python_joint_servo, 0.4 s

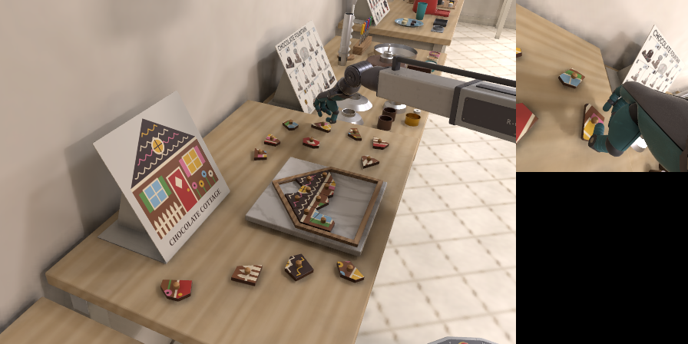R joints 8 83 217 -4 -46 7, 846 -101 31, 0 0 -100, 98 -22 0, 10, tips 17 27 104, 17 68 105, 6 36 87, -9 31 78, -18 32 70. Torso joints 670. Base. Camera 29 1027 721, 59 -59 -55, -69 -72 4
arm.servo_j([0.133, 1.444, 0.217, -0.073, -0.803, 0.124])
arm.gripper.move(0.010)
arm.move_thumb(0.017, 0.027, 0.104)
arm.move_index(0.017, 0.068, 0.105)
arm.move_middle(0.006, 0.036, 0.087)
arm.move_ring(-0.009, 0.031, 0.078)
arm.move_little(-0.018, 0.032, 0.070)
torso.move(0.670)
base.move(0.000, 0.000, 0.000)

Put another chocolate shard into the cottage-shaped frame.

arm.servo_j([0.133, 1.441, 0.216, -0.075, -0.797, 0.127])
arm.move_thumb(0.018, 0.026, 0.104)
arm.move_index(0.017, 0.069, 0.105)
arm.move_ring(-0.009, 0.032, 0.077)
arm.move_little(-0.018, 0.033, 0.070)
